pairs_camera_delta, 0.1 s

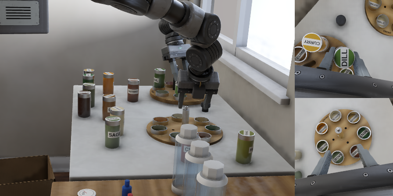R 135 18 1280, -6 64 76, 100 3 4, 64. L 131 -79 1632, 20 98 -7, -81 13 -57, 43. Camera 514, 5 -95 -30

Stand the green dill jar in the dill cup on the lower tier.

R: position x=-10 y=+19 z=-55 rotation rx=+1.1 ry=-1.9 rz=-0.5 | L: position x=+0 y=+0 z=+0 grip=-8
